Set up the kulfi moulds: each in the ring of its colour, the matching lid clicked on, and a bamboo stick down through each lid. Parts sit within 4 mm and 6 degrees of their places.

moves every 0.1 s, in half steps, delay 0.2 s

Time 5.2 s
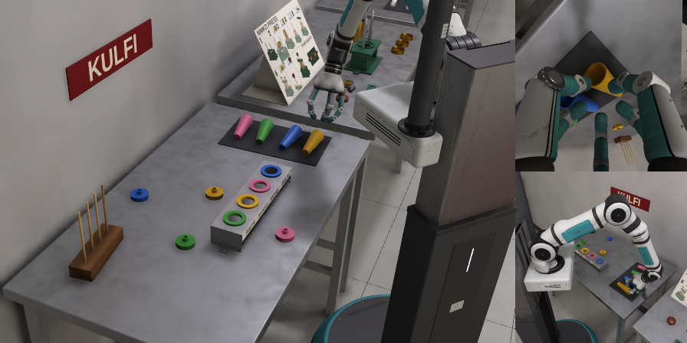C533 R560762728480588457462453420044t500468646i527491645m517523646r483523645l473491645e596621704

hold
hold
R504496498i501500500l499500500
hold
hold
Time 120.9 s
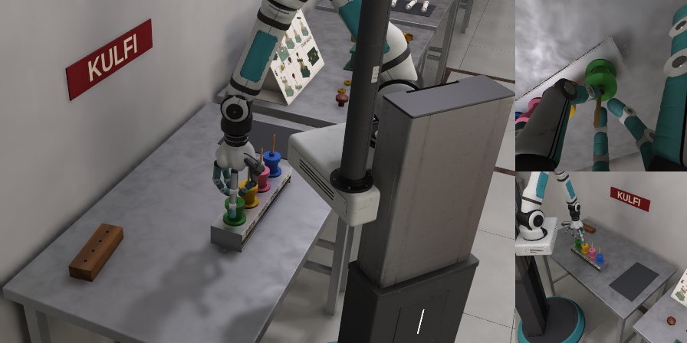C533 R492743594500600502406499534019t500483646i608465634m510514646r489515646l392465633e535590585

R514416496t500490500m506508500r495508500
R526420491t500489500i501500499m507509500r494509500l499500499
R533434485t500492500m505508500r495507500
R533450485
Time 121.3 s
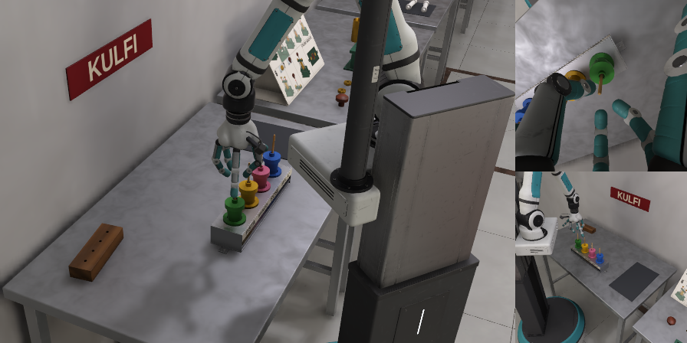C533 R495725593500600502406499534038t500472646i612463630m516521646r484522646l390464632e555580581

R525470491i502499498l496499496
Rr499501500l497499497
hold
R500500500i501500499
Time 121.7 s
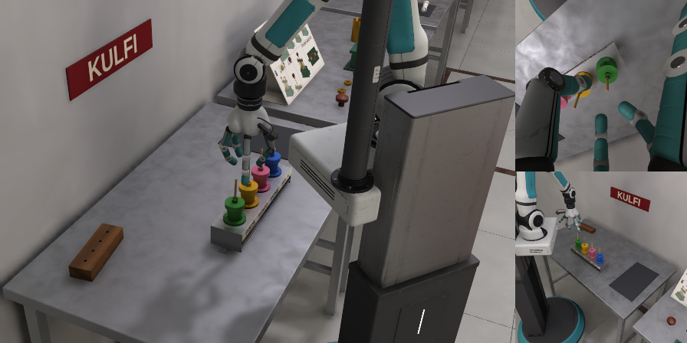C533 R500718591500600502406499533048t500468646i612464630m519526646r481526646l389464631e564578579

hold
hold
hold
hold
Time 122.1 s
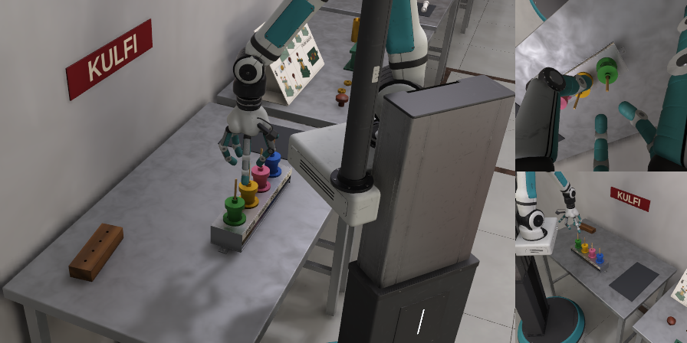C533 R499718591500600502406499534049t500468646i613463629m519527646r481526646l389464631e564578579

hold
hold
hold
hold
